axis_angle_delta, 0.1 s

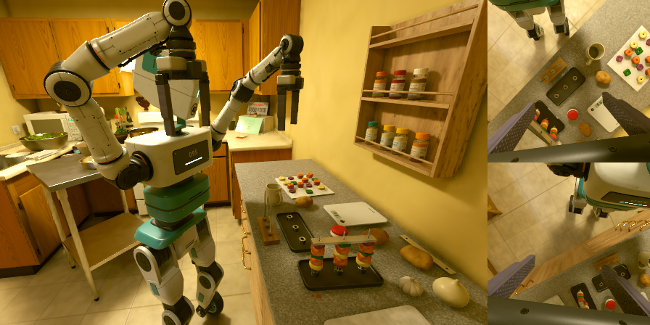R 323 -186 1383, 0 0 -100, 0 100 0, 128. L 485 152 1346, 0 0 -100, 0 100 0, 128. Base. Camera 746 -632 1487, -47 82 -33, 87 49 -2

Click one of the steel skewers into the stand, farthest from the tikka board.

right position: 0.0 0.0 0.0; rotation: -0.96 0.29 0.04 0.1
left position: 0.0 0.1 0.0; rotation: -0.88 -0.46 0.12 0.2
base: 0.0 0.0 -2.1
